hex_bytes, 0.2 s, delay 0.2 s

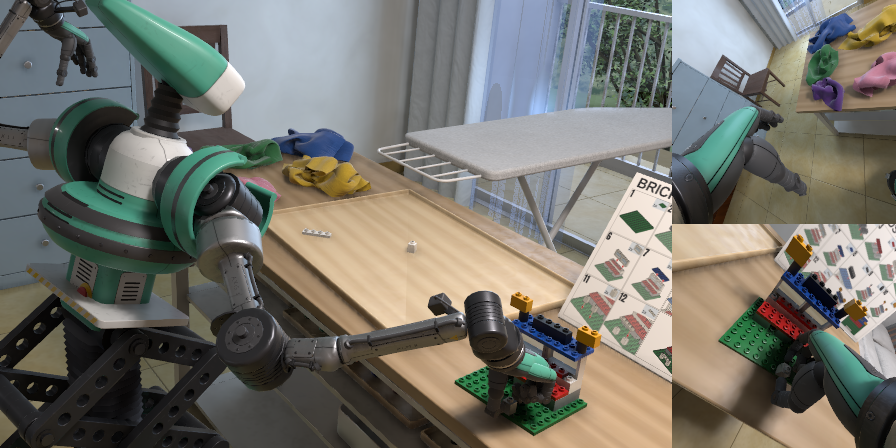R 298 709 998, 1 100 1, 78 -2 62, 15, tips 17 26 107, 17 68 108, 6 44 72, -10 41 63, -22 40 56. L -570 430 1816, -2 100 -1, -35 -2 -94, 96, tips 15 12 123, 21 -106 124, 4 -106 125, -13 -107 122, -28 -104 102. Base. Camera 719, 2 39 92, 100 -5 0

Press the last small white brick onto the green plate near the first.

8008017AF800800800D778008008008008008008007FE811800800800800800800800800800800800800000800800800800800800800800800800800800800800800800800800
